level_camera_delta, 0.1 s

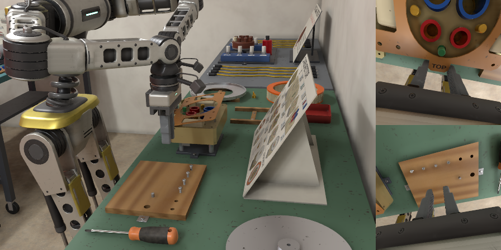R -62 386 938, 0 100 0, -23 0 -97, 21. L -62 418 1223, 1 100 1, -23 1 -97, 39. Base. Camera 529, -1 36 93, 100 4 0

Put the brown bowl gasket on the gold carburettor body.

R500500500 L500504500500500500494 B500500500
